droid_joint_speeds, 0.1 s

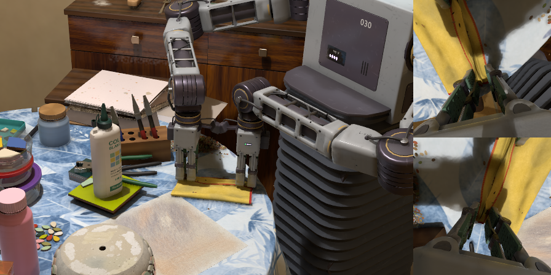R joints 75 38 -87 101 77 -87 -74, 538 -107 787, -1 -1 -100, 68 73 -1, 24. L joints 70 28 -86 113 71 -92 41, 425 -2 788, 0 1 -100, -68 -74 -1, 23. Torso joints 254. Camera 1283 1019 1659, -50 -71 -50, -82 57 3

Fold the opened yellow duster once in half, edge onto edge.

[-0.02, 0.15, 0.00, 0.17, -0.01, 0.01, 0.02, 0.79, -0.02, -0.09, -0.01, 0.02, -0.03, -0.03, 0.12, 0.79, 0.000]
